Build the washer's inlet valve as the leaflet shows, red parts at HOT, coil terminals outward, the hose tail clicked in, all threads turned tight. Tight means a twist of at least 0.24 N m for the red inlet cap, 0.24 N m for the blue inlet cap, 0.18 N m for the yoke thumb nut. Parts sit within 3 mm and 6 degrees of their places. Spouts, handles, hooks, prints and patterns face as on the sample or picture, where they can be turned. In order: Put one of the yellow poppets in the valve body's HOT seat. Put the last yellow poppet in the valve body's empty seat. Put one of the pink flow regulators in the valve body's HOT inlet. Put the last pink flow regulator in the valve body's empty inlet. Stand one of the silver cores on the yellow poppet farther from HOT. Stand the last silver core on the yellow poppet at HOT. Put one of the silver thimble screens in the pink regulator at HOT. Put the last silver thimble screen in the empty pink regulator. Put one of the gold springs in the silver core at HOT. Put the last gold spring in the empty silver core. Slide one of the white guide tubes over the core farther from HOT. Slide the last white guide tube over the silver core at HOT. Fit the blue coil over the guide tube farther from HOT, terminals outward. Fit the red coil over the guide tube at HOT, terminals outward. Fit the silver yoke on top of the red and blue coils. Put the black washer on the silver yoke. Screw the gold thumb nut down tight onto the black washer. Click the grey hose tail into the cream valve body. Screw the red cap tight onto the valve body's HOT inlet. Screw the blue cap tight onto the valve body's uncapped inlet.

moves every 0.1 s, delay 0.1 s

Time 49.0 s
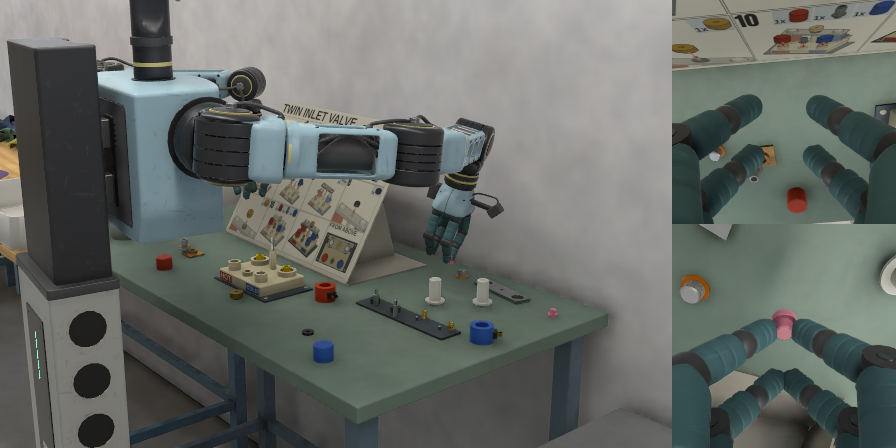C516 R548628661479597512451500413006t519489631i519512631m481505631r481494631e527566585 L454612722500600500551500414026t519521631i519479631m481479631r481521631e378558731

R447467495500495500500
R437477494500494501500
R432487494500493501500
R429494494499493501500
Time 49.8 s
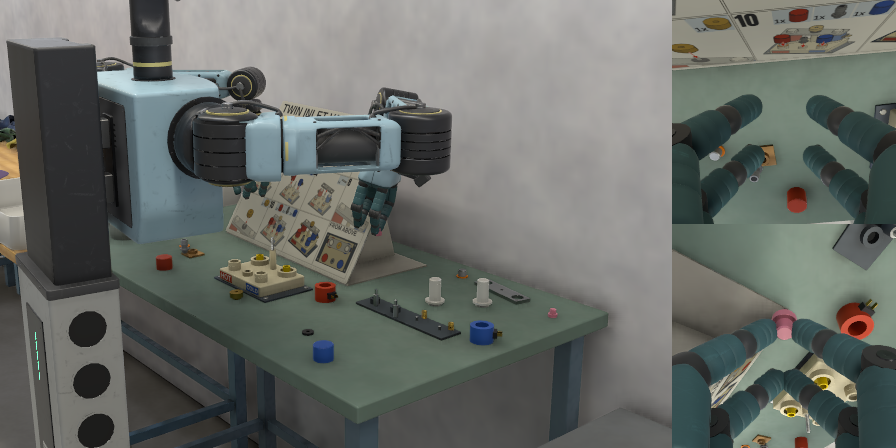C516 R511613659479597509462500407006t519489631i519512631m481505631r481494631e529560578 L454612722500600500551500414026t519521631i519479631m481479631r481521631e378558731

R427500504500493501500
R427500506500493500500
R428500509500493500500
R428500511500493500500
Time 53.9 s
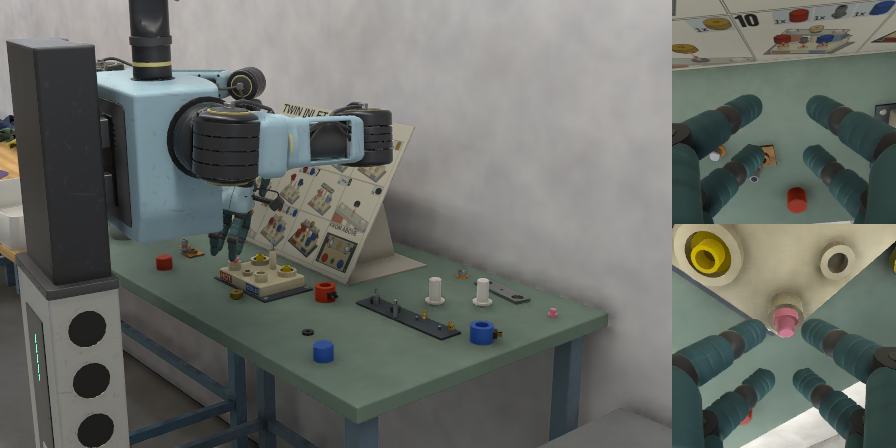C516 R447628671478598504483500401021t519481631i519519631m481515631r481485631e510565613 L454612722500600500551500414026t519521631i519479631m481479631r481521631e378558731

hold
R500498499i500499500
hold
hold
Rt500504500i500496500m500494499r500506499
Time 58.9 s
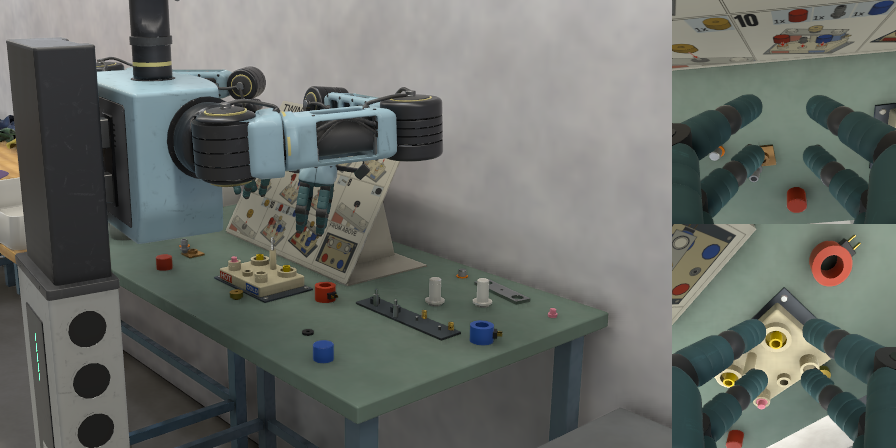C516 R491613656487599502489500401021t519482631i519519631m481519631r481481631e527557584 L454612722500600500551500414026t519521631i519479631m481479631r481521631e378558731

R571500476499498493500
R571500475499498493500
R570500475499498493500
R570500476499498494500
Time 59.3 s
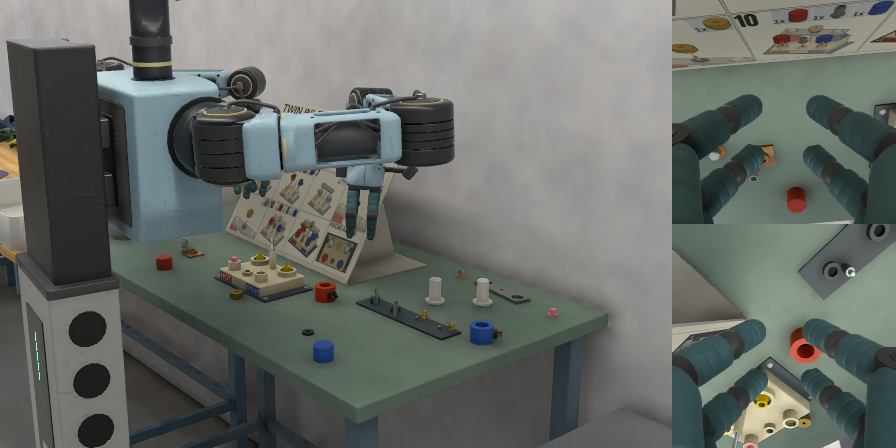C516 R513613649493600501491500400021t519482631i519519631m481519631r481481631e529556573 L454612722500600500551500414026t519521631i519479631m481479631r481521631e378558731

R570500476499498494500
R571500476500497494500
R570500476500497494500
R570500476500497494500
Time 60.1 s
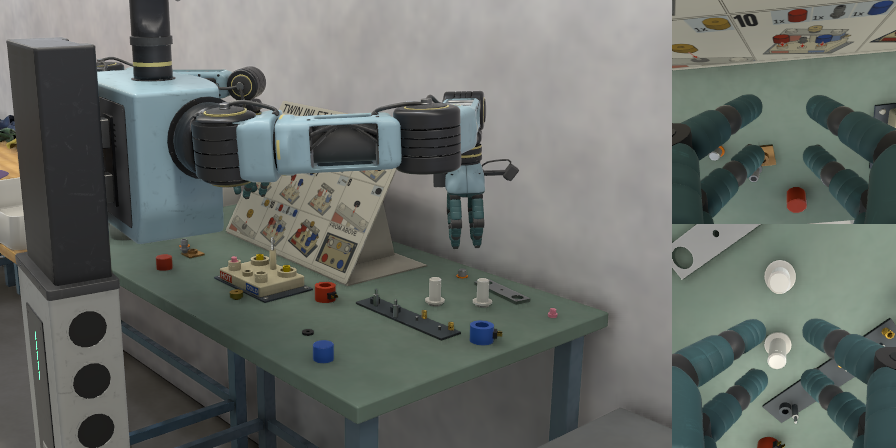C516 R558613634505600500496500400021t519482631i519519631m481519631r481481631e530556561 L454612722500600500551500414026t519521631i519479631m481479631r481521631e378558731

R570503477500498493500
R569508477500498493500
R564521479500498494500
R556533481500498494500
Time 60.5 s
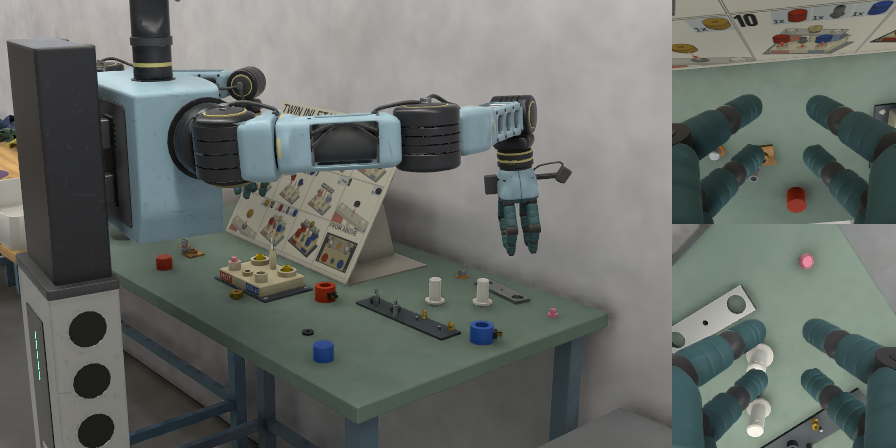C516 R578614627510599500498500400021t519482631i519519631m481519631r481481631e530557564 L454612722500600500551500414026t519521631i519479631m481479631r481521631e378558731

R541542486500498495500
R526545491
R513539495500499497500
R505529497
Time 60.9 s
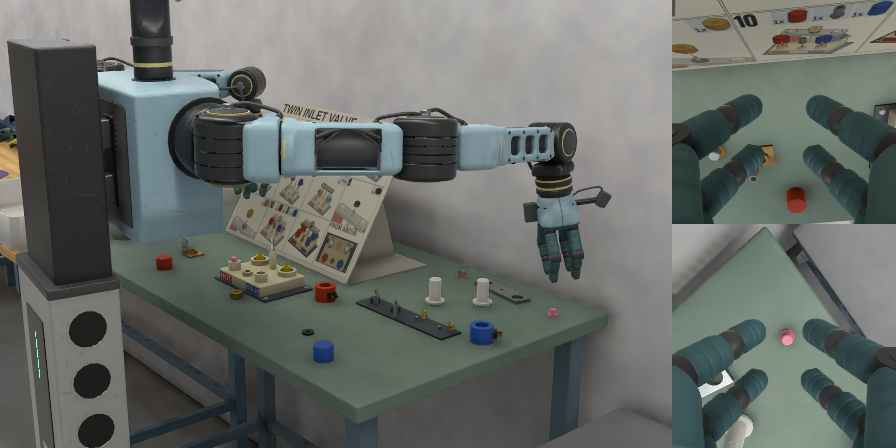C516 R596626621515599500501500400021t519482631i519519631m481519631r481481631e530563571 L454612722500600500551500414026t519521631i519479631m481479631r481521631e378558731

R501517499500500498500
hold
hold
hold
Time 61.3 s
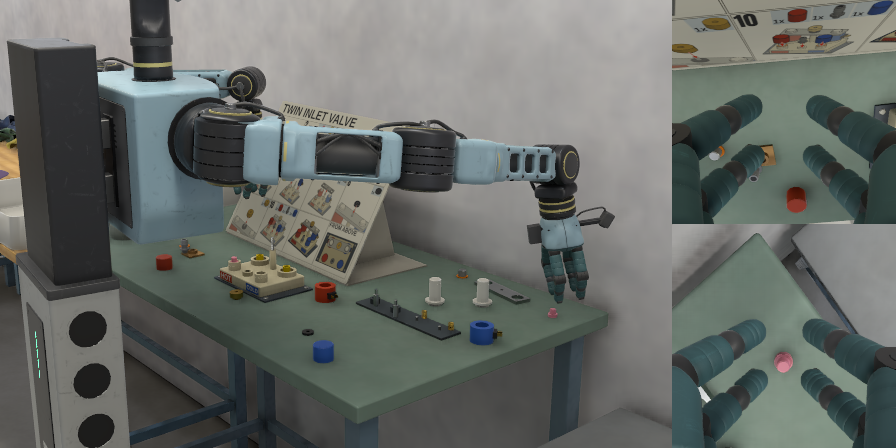C516 R597633621517599500501500400021t519482631i519519631m481519631r481481631e529566573 L454612722500600500551500414026t519521631i519479631m481479631r481521631e378558731

hold
hold
R498503499
R497506499
R497513500
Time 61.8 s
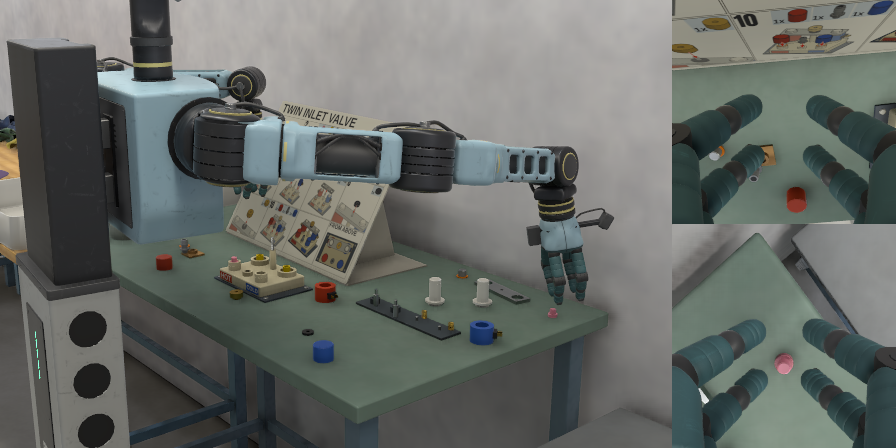C516 R597633621517599500501500400021t519482631i519519631m481519631r481481631e529566573 L454612722500600500551500414026t519521631i519479631m481479631r481521631e378558731

R497517500
R498517500
R498513499
R498508499
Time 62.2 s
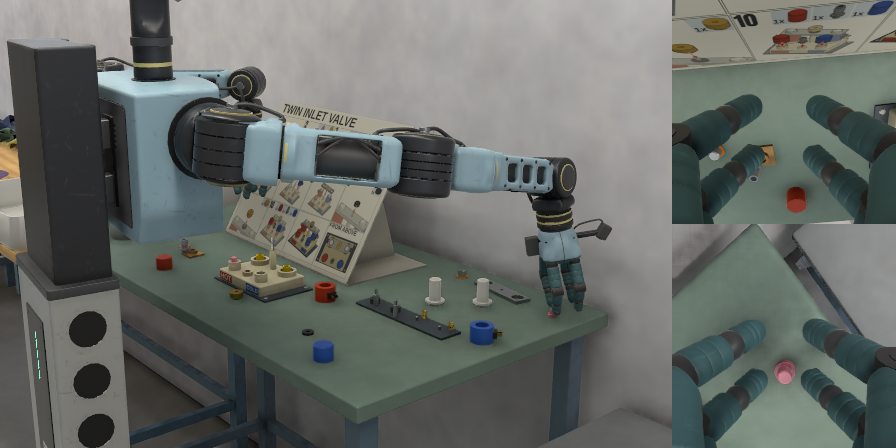C516 R597639621517599500501500400021t519482631i519519631m481519631r481481631e529568574 L454612722500600500551500414026t519521631i519479631m481479631r481521631e378558731

hold
R499501499
hold
hold
hold
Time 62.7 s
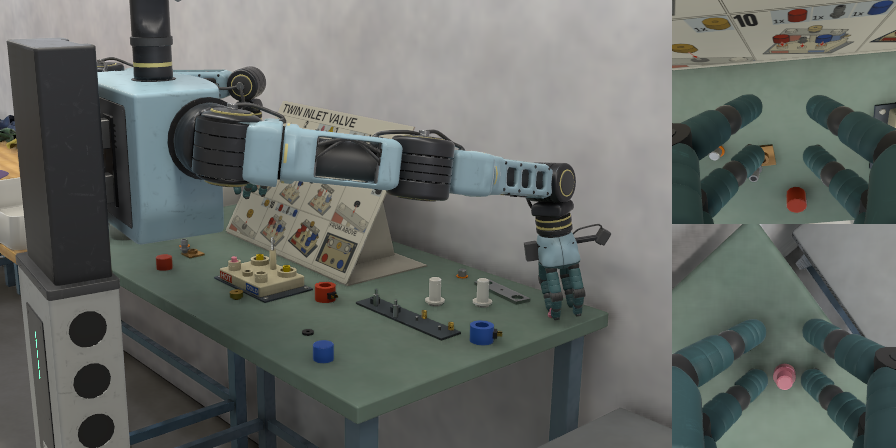C516 R597640621517599500501500400021t519482631i519519631m481519631r481481631e529569574 L454612722500600500551500414026t519521631i519479631m481479631r481521631e378558731

Rt500504500i500495500m500495500r500505500
hold
Rt500504500m500495500r500506500
Rt500504500i500495500m500495500r500506500
Rt500504500i500495500m500495500r500505500
Rt500504500m500495500r500506500
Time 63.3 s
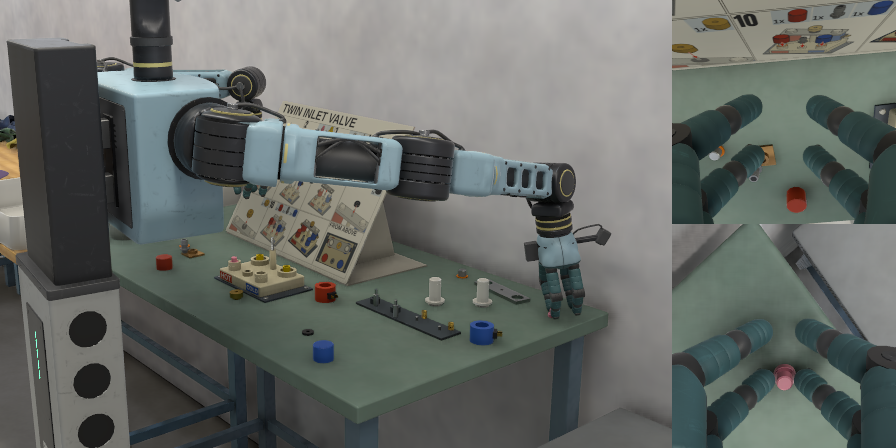C516 R597640621517599500501500400012t519486631i519514631m481514631r481487631e529569574 L454612722500600500551500414026t519521631i519479631m481479631r481521631e378558731

Rt500504500i500495500m500500499r500501499
Rt500504500i500495500m500500499r500500499
Rt500504500r500500499
Rt500504500i500495500
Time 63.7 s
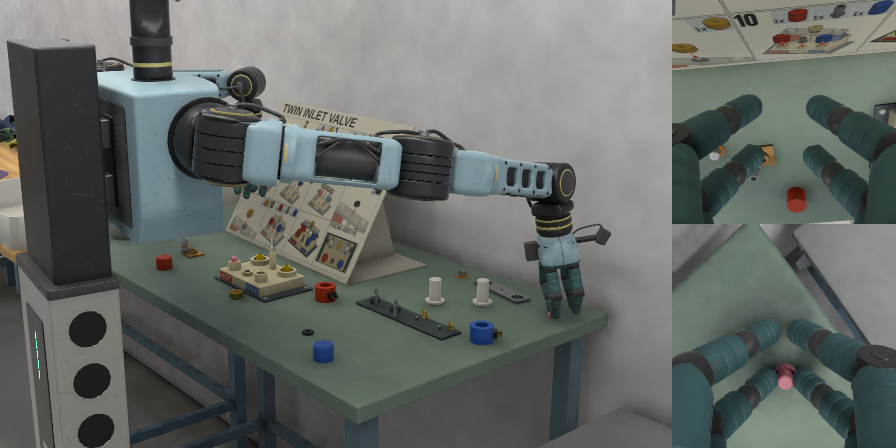C516 R597640621517599500501500400001t519491631i519509631m481514631r481488632e529569574 L454612722500600500551500414026t519521631i519479631m481479631r481521631e378558731

Rt500501500i500497499m500496499r500505499
Rt500503498i500493497m500491497r500510497
R499498499t500501498i500496497m500494498r500506498
R499496499i500497498
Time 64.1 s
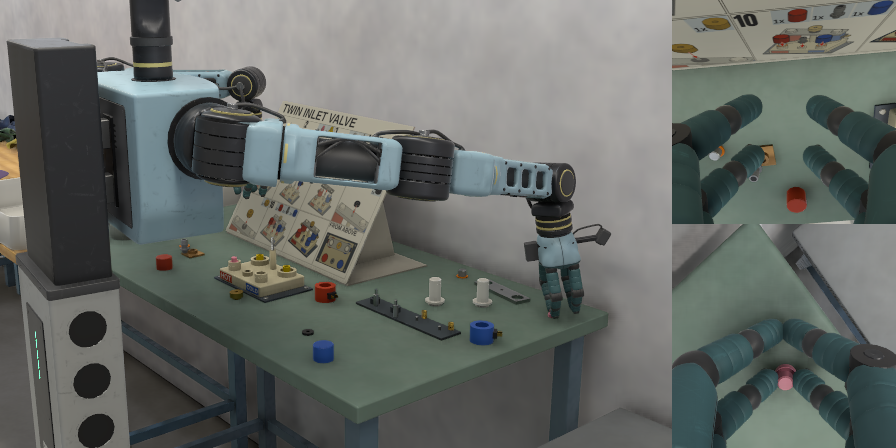C516 R597640621517599500501500400000t519493631i519506631m481513631r481489631e529569574 L454612722500600500551500414026t519521631i519479631m481479631r481521631e378558731

R499492499
R499488499
R499484499t500502500
R499482499
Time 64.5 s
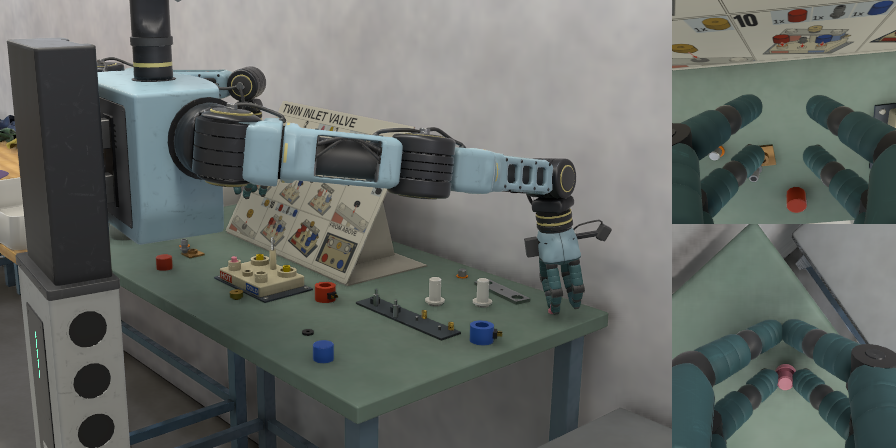C516 R597638621517599500501500400000t519492630i519506630m481513631r481489631e529569573 L454612722500600500551500414026t519521631i519479631m481479631r481521631e378558731

R499483499
R499486499
R499491499
hold
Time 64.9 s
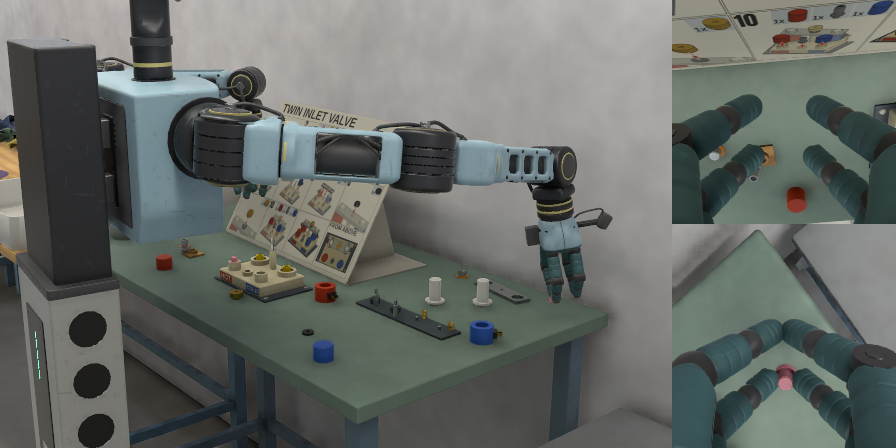C516 R597633621517599500501500400000t519493631i519506630m481513631r481489631e529566572 L454612722500600500551500414026t519521631i519479631m481479631r481521631e378558731

hold
hold
hold
R497494499
R494489500500502500500
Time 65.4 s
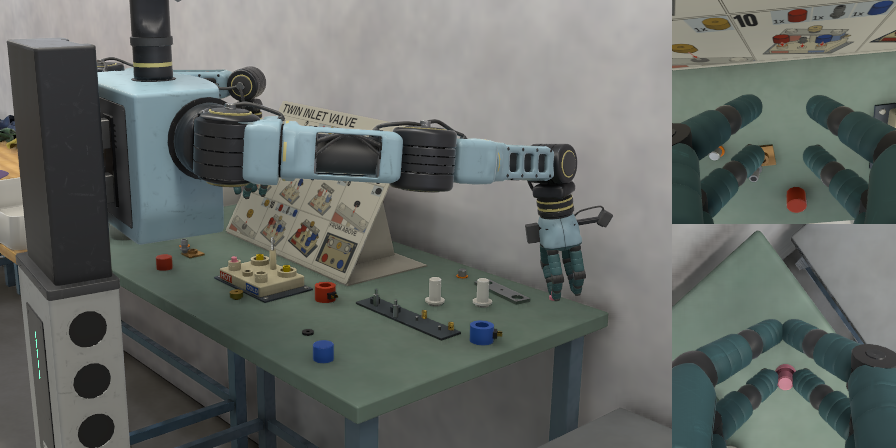C516 R597632621517599500501500400000t519493631i519506630m481513631r481489631e529566572 L454612722500600500551500414026t519521631i519479631m481479631r481521631e378558731

R483484501500506500500
R470483502500511500500
R454486502500517500500
R443489502500521500500
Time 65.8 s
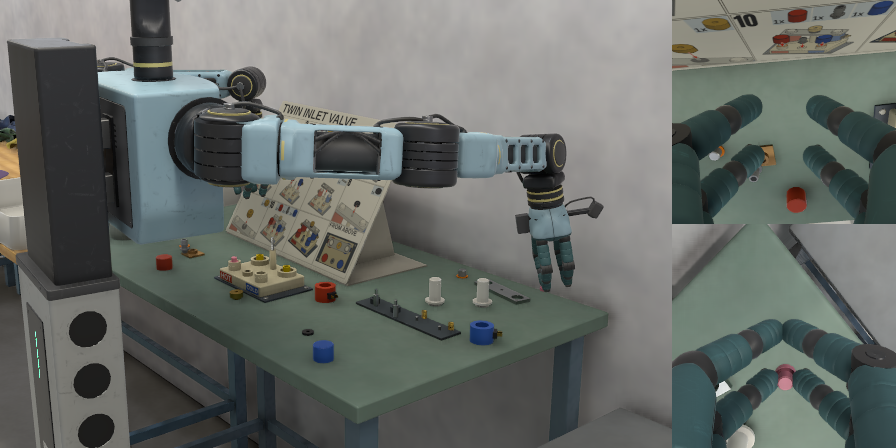C516 R591628622517598499494500400000t519493631i519506630m481513631r481489631e530563568 L454612722500600500551500414026t519521631i519479631m481479631r481521631e378558731

R435493503500524500500
R433496504500525500500
R431498504500525500500
R431500504500525501500
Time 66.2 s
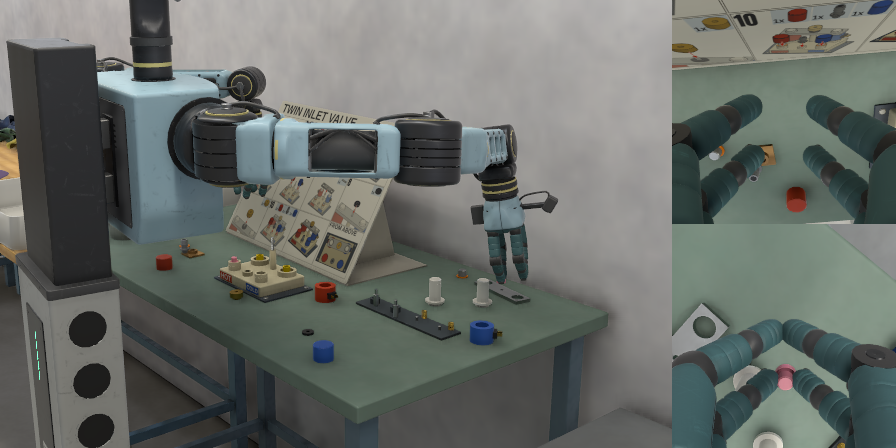C516 R572626623518598495469501405000t519493631i519506630m481513631r481489631e530560558 L454612722500600500551500414026t519521631i519479631m481479631r481521631e378558731

R431500504500525501500e501497497
R431500504500526501500e501498502
R431500505499526501500e501499506
R432500507499526501500e502500512
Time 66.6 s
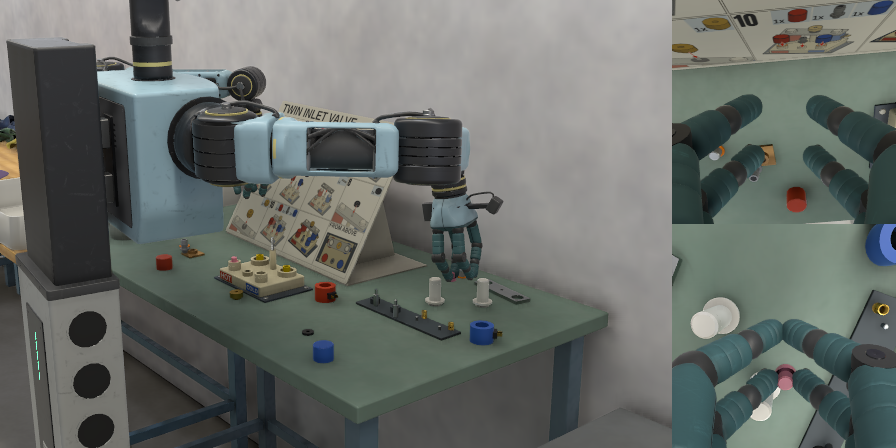C516 R553626625516598491447501415000t519493631i519506630m481513631r481489631e529560555 L454612722500600500551500414026t519521631i519479631m481479631r481521631e378558731

R432500509499525501500
R432500510500525501500
R432500512500525501500
R433499513500526500500
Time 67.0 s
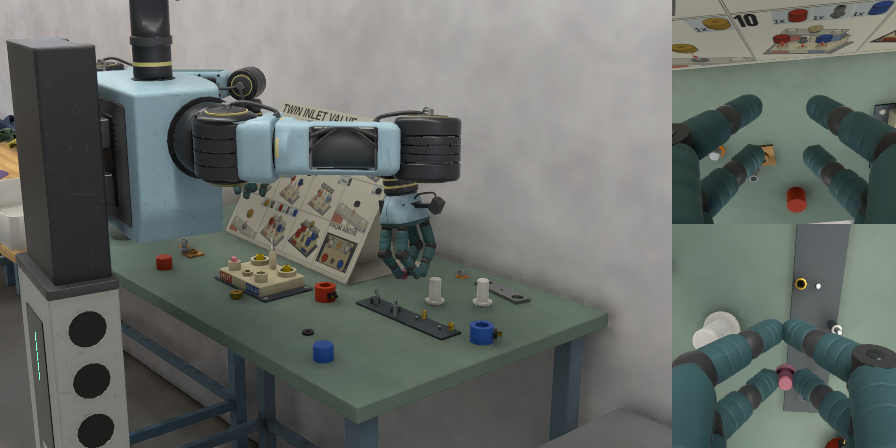C516 R529626628512598487424501435000t519493631i519506630m481513631r481489631e530560560 L454612722500600500551500414026t519521631i519479631m481479631r481521631e378558731

R433500515500526500500
R433500517500526501500
R434500518500525501500
R434500519500525501500
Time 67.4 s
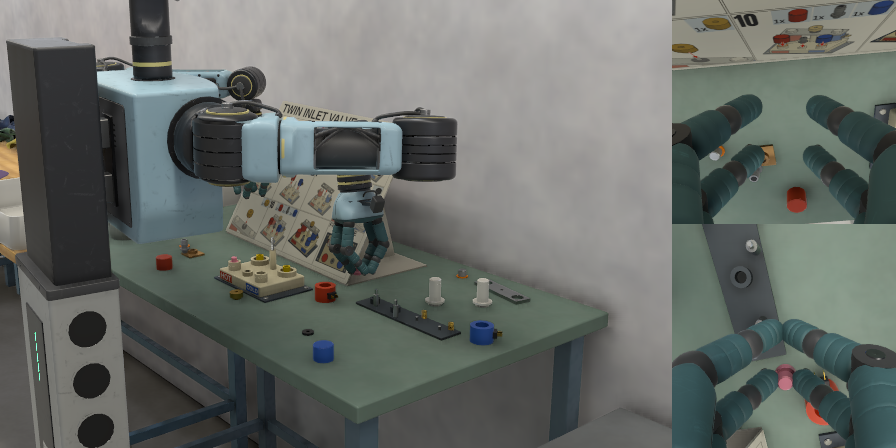C516 R510626633509598484410501456000t519493631i519506630m481513631r481489631e530561570 L454612722500600500551500414026t519521631i519479631m481479631r481521631e378558731

R434500519500525501500
R434500519500525501500e487506546
R435500519500525500500
R436501518500525500500
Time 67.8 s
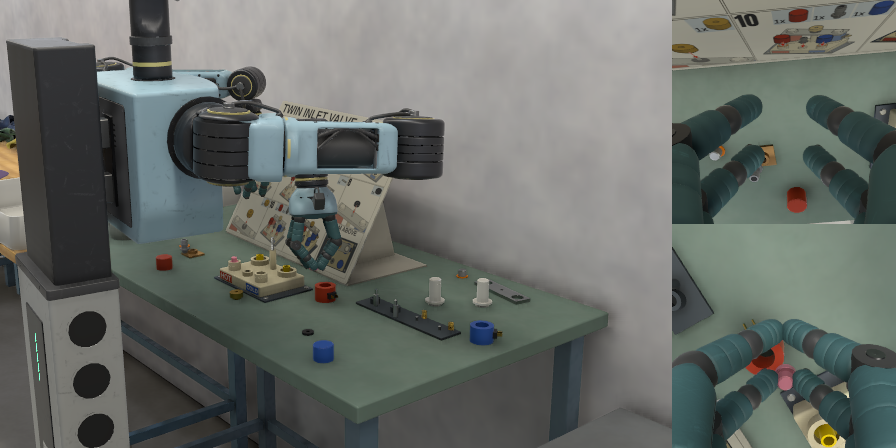C516 R487626640504598482401501485000t519493631i519506630m481513631r481489631e527564584 L454612722500600500551500414026t519521631i519479631m481479631r481521631e378558731

R441502516500523501500
R448503514500520501500
R461505510501515501500
R474506507501510501500
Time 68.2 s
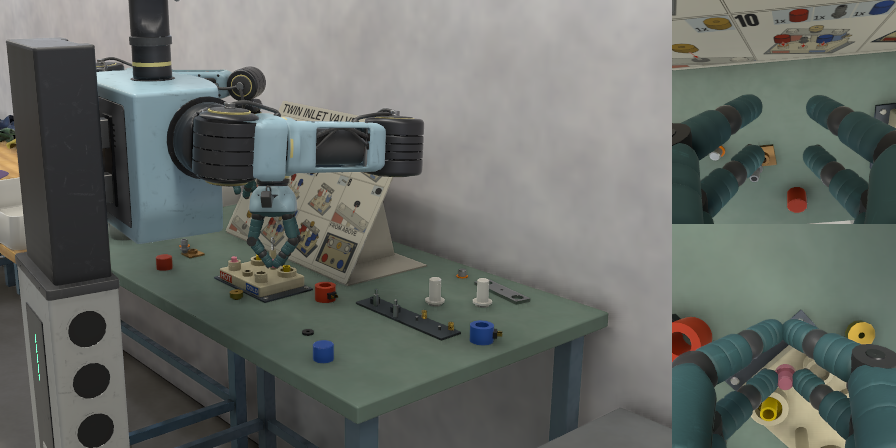C516 R471626645500598481400501507000t519493631i519506630m481513631r481489631e521566598 L454612722500600500551500414026t519521631i519479631m481479631r481521631e378558731

R485505503
R493503501
hold
hold
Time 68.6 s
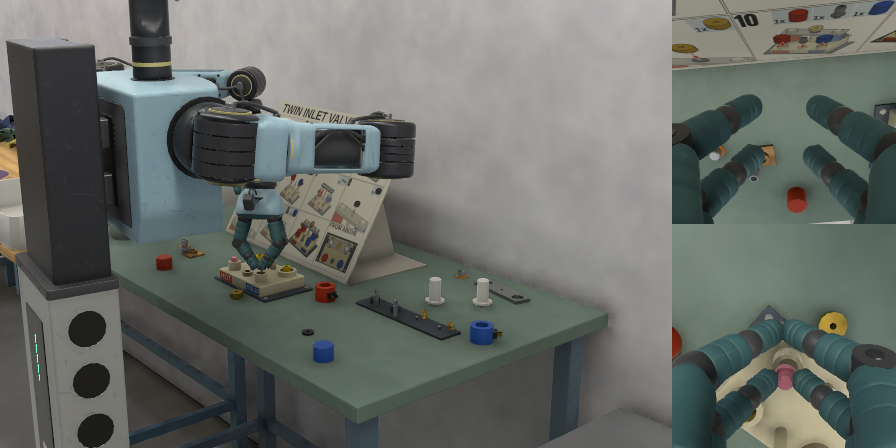C516 R464628647498598482401500516000t519493631i519506630m481513631r481489631e518568602 L454612722500600500551500414026t519521631i519479631m481479631r481521631e378558731

hold
R500501498
R500502498
hold
R499502498
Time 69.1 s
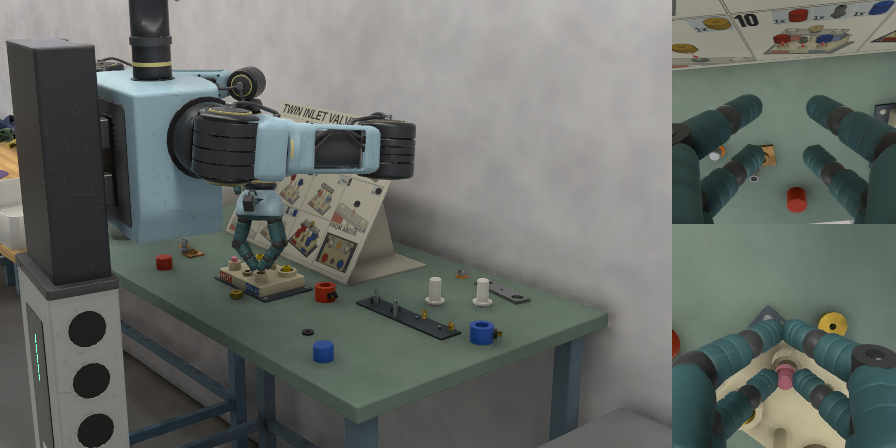C516 R464629647497598482401500516000t519493631i519506630m481513631r481489631e518568602 L454612722500600500551500414026t519521631i519479631m481479631r481521631e378558731

R499502499
R499503499
R500503499
R500503499
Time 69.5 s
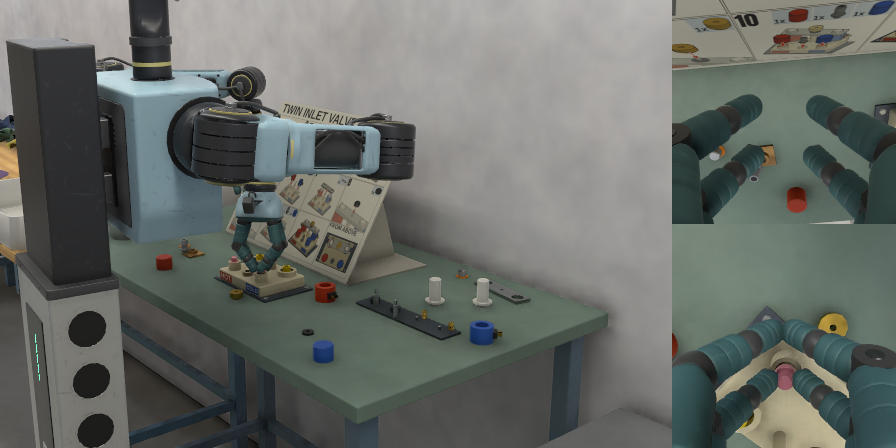C516 R464629647497598482401500516000t519493631i519506630m481513631r481489631e518569602 L454612722500600500551500414026t519521631i519479631m481479631r481521631e378558731

hold
hold
hold
Rm500495498
R500501498t500499500i500501500m500497499r500502499
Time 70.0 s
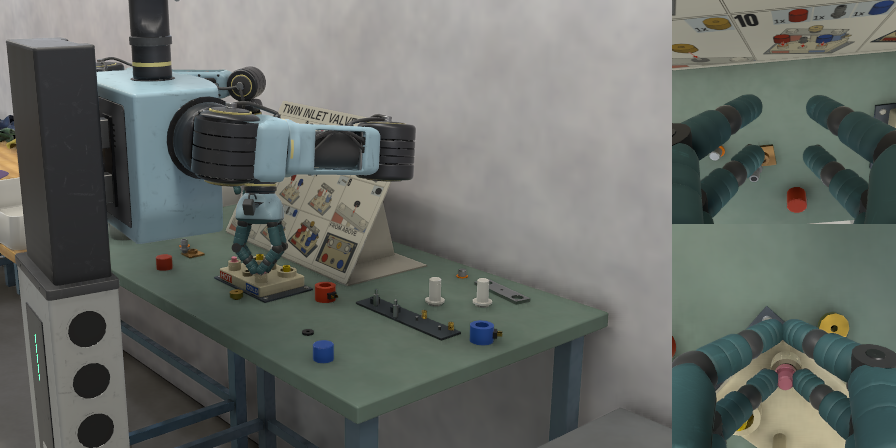C516 R464630647497598482401500516000t519493631i519506630m481513631r481489631e518569602 L454612722500600500551500414026t519521631i519479631m481479631r481521631e378558731

Rt500494500i500506500m500501499r500498499
R500500498t500491500i500510501m500504500r500495500
R500497499m500504500r500494500
R499493499m500504500
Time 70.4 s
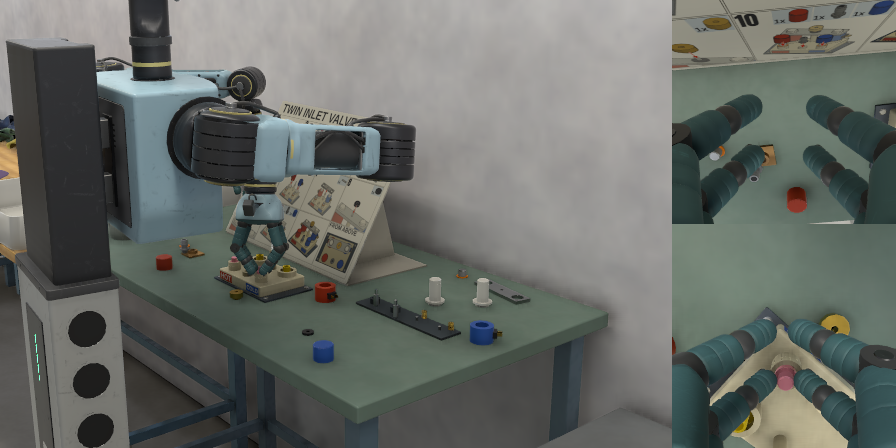C516 R464630647497598482401500516010t519486631i519512631m481515631r481486631e518569602 L454612722500600500551500414026t519521631i519479631m481479631r481521631e378558731

R499490499i500503500m500502500r500498500
R499490499i500502500
R500492499
Rt500499500
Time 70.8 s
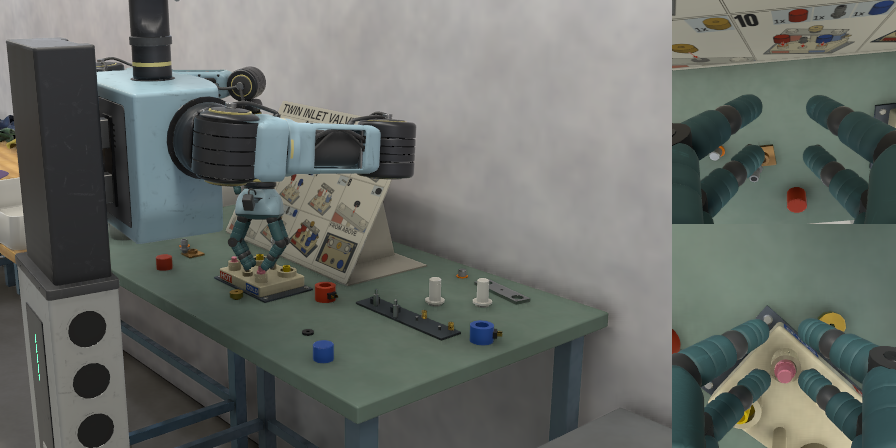C516 R464628647497598482401500516017t519484631i519517631m481517631r481483631e518568602 L454612722500600500551500414026t519521631i519479631m481479631r481521631e378558731

hold
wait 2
Rt500504500i500494500m500496500r500505500
hold
Rt500504500m500496500r500505500
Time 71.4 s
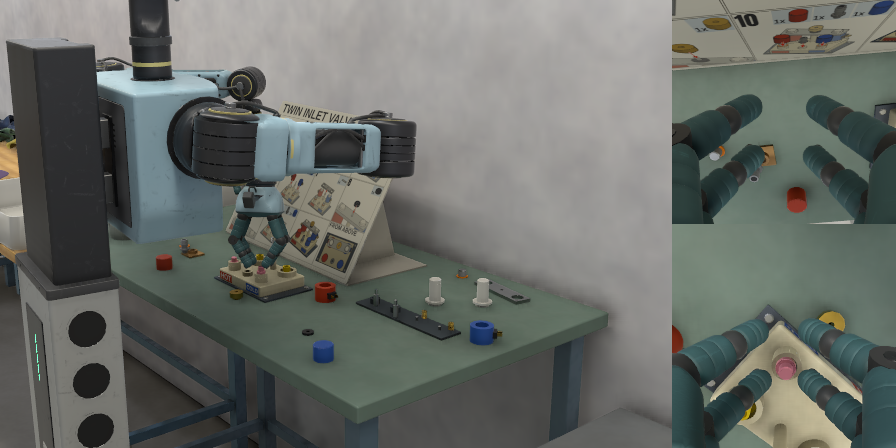C516 R464627647497598482401500516014t519484631i519515631m481516631r481485631e518567602 L454612722500600500551500414026t519521631i519479631m481479631r481521631e378558731

Rt500504500i500494500m500496500r500505500
Rt500504500i500494500m500496500r500505500
Rt500504500i500494500m500496500r500505500
Rt500504500i500495500m500496500r500505500
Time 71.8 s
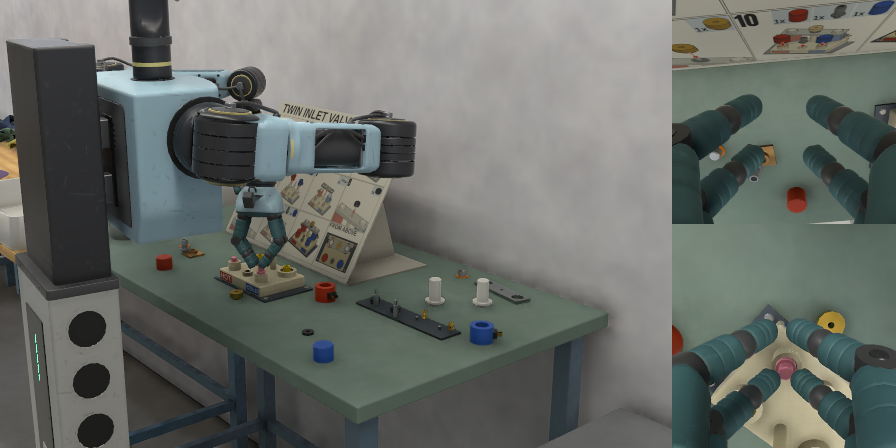C516 R464627647497598482401500516003t519489631i519508631m481511631r481491631e518567602 L454612722500600500551500414026t519521631i519479631m481479631r481521631e378558731

Rt500504500m500496500r500505500
R499500498t500504500m500496500
R499502498501501500500t500504500m500496500
R499503498t500502499i500495498m500497499r500504498
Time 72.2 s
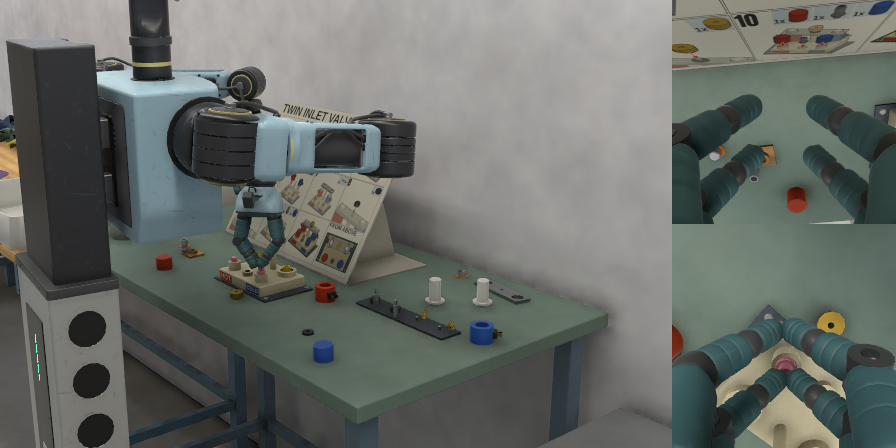C516 R464627647497598482401500516000t519493631i519506632m481508631r481494632e518567602 L454612722500600500551500414026t519521631i519479631m481479631r481521631e378558731

R499505498t500504498i500492496m500494497r500507497
R500506498
R500506499i500493497m500494498
R500506499m500495498
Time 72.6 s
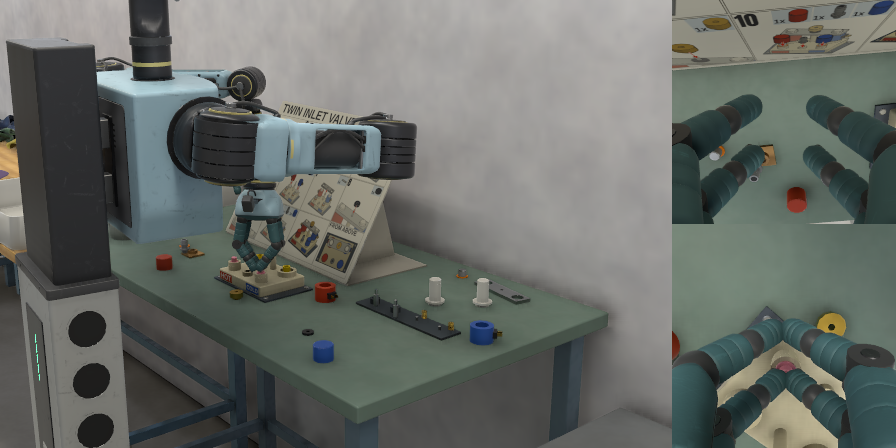C516 R464629647497598483401500517000t519493631i519505631m481507631r481495631e518568602 L454612722500600500551500414026t519521631i519479631m481479631r481521631e378558731

hold
R499504498t500503499i500494497
hold
Rr500505498
Ri500495497
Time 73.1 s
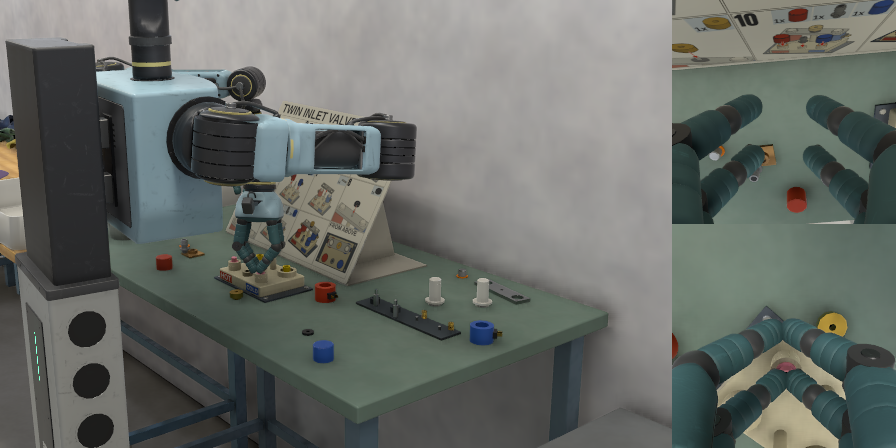C516 R464629647497599483401500517000t519493631i519505631m481507631r481495631e518568602 L454612722500600500551500414026t519521631i519479631m481479631r481521631e378558731

Rm500496498
R500504499t500503498r500505498
hold
Rt500502499i500495498r500504498
Rt500502499
R499501499t500500499i500497498m500498499r500502499
R500498499t500495500i500504499m500504500r500495500
R500492499t500489500i500513500m500511501r500487501
R500484498t500488501i500515501m500513501r500484501
R499479498i500512501m500510501r500488501
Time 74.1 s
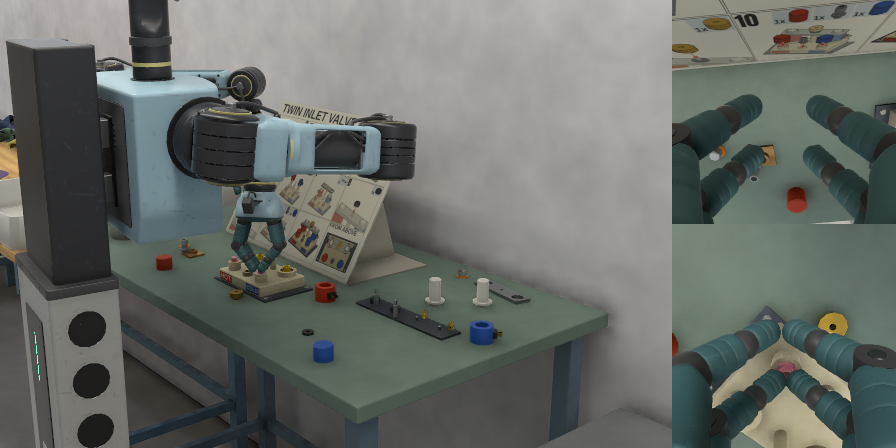C516 R464629647497598483401500517004t519488630i519509630m481511630r481492630e518568602 L454612722500600500551500414026t519521631i519479631m481479631r481521631e378558731

R499481498i500506500
R499486499t500499500m500501500r500498500
hold
hold
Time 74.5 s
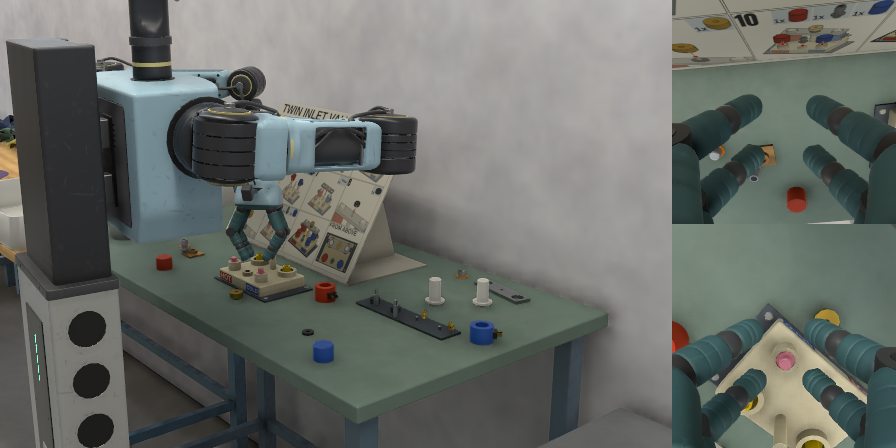C516 R464623647497598483401500517024t519480631i519520631m481520631r481480631e519566602 L454612722500600500551500414026t519521631i519479631m481479631r481521631e378558731

Rt500501500i500499500m500499500r500501500
hold
hold
B496501500
B485505500
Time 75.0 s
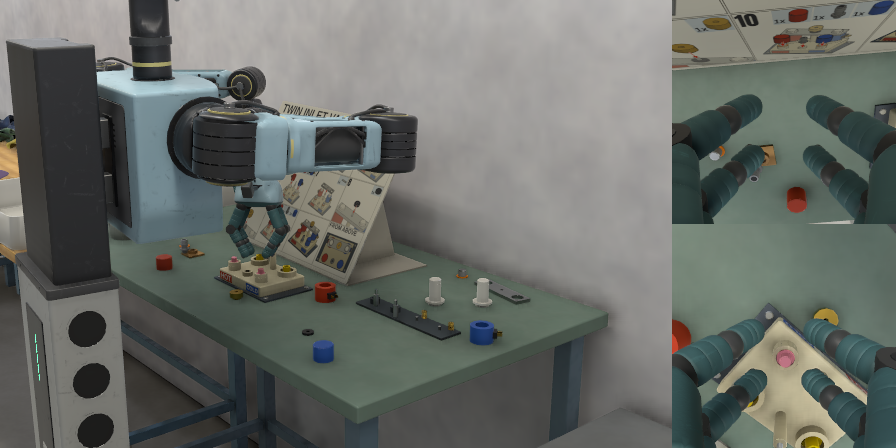C516 R464622647497598483401500517022t519481631i519519631m481519631r481481631e519565602 L454612722500600500551500414026t519521631i519479631m481479631r481521631e378558731

B470511500
B457516499
B451518499
B451517500
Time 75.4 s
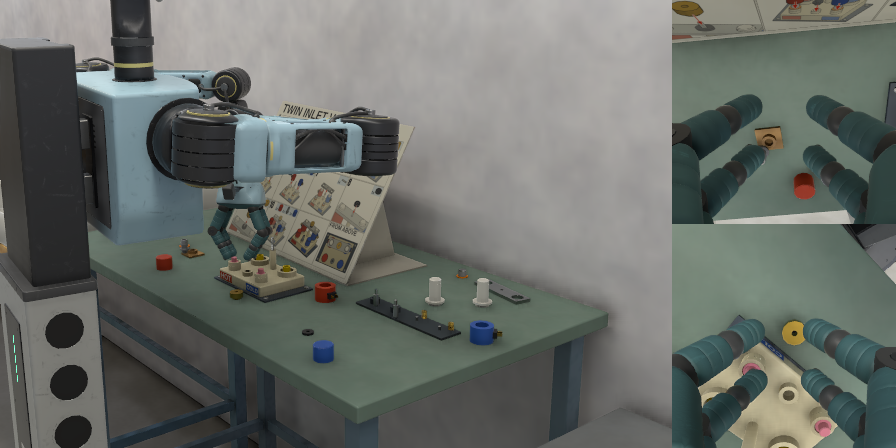C516 R453622645497598483401500517022t519481631i519519631m481519631r481481631e507565600 L442612720499600500551500414026t519521631i519479631m481479631r481521631e365558729

B458515500
B470511500
B486505500
hold
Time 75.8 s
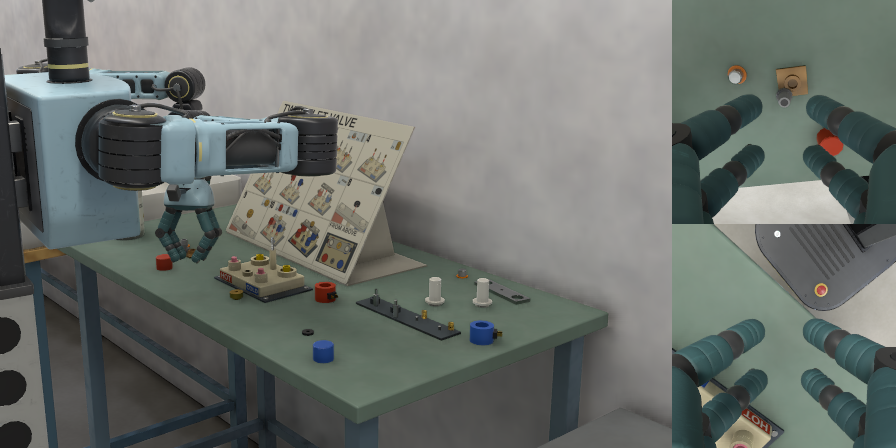C516 R432622641498598483401500517022t519481631i519519631m481519631r481481631e488565596 L422612716500600500551500414026t519521631i519479631m481479631r481521631e348558726

hold
hold
hold
hold
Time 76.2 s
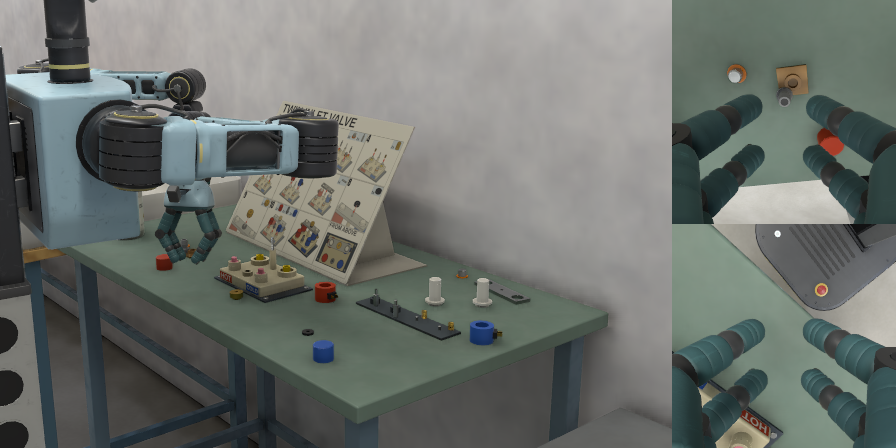C516 R433622641497598483401500517022t519481631i519519631m481519631r481481631e487565596 L423612716499600500550500414026t519521631i519479631m481479631r481521631e347558725

hold
hold
hold
hold
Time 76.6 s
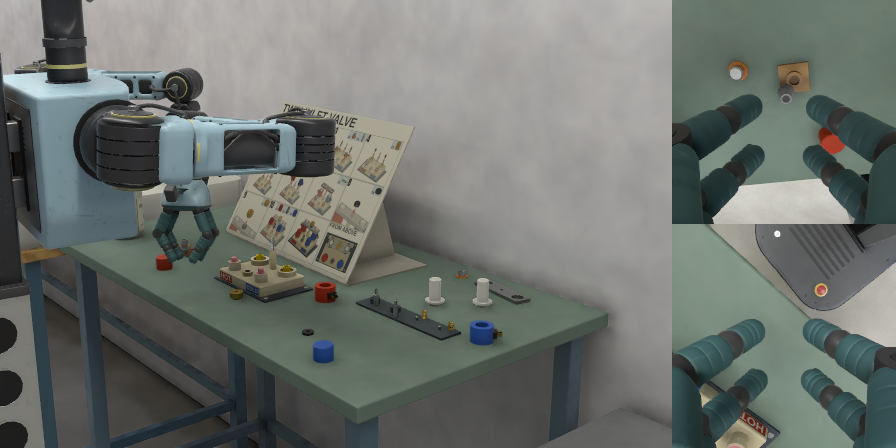C516 R432622641497598483401500517022t519481631i519519631m481519631r481481631e487565596 L422612716500600500551500414026t519521631i519479631m481479631r481521631e347558725

hold
R504500497t500501500i500498500m500498500r500502500
R511500496501499500500t500504499i500494498m500494498r500507498
R523500493501497500500t500501500i500499500m500499500r500501500
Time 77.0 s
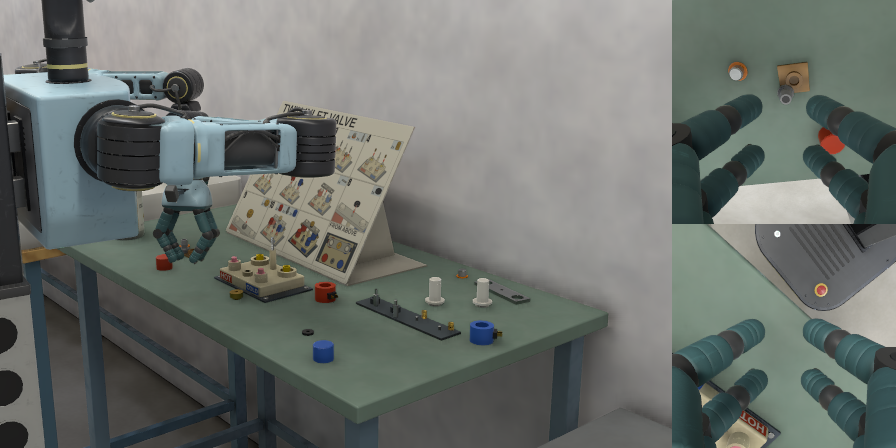C516 R433622641497598483401500517022t519481631i519519631m481519631r481481631e487565596 L422612716500600500551500414026t519521631i519479631m481479631r481521631e347558725

R535500489502496500500
R548500485503495499500
R558500483503494499500
R564500481503493499500
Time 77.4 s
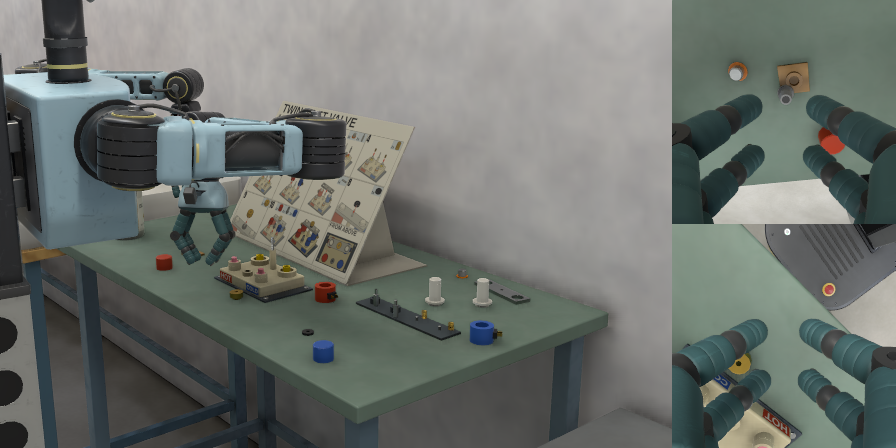C516 R442622639498599485401500513019t519482631i519517631m481517631r481483631e492565588 L422612716500600500551500414026t519521631i519479631m481479631r481521631e347558725

R567500480503493499500
R568500480504492499500
R568500480504492499500
R568500480504492500500
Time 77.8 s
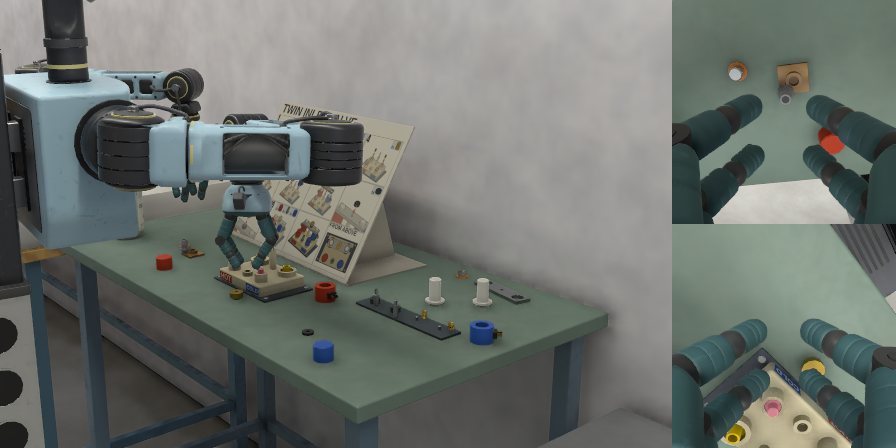C516 R463623633499599488400500506019t519482631i519518631m481518631r481483631e497563571 L422612716500600500551500414026t519521631i519479631m481479631r481521631e347558725

R569500480503493500500
R569500480503493499500
R569500480503493499500
R568500480504492499500
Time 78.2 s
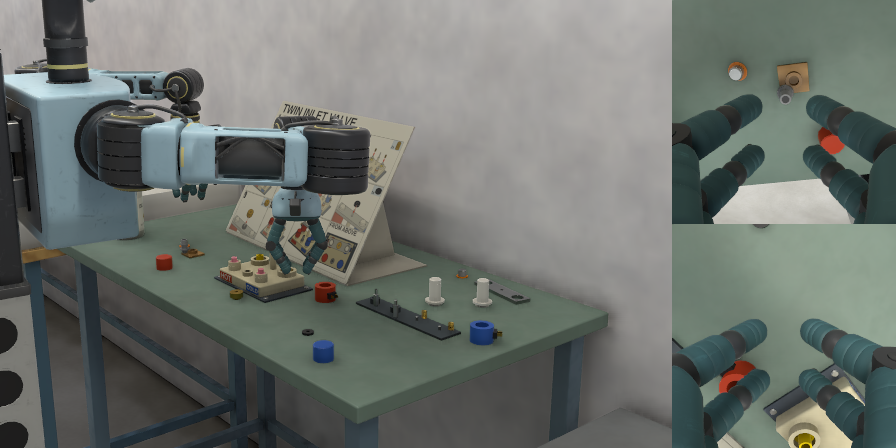C516 R485623627499600492400499497019t519482631i519518631m481518631r481482631e498563556 L422612716500600500551500414026t519521631i519479631m481479631r481521631e346558725

R568501480504492499500
R568502480504493500500
R567505481504493500500
R560509483503494500500
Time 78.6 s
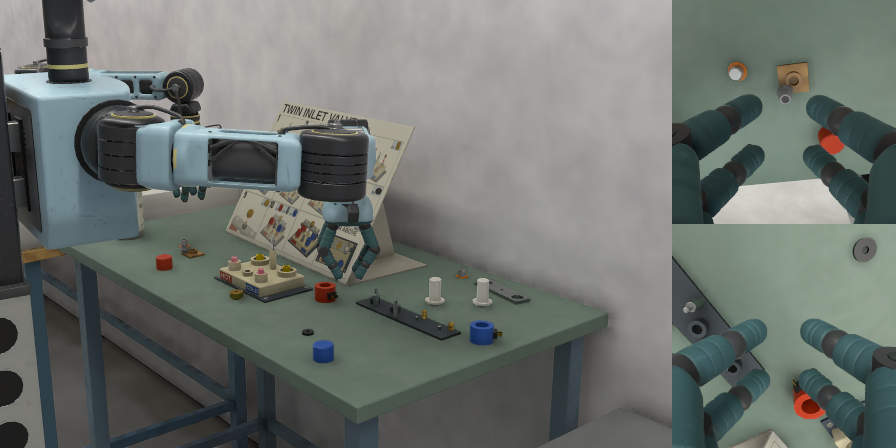C516 R506623621500600496401499489019t519482631i519518631m481518631r481482631e497563547 L422612716500600500551500414026t519521631i519479631m481479631r481521631e346558725

R550514485503494499500
R535515490
R520515494
R509510497
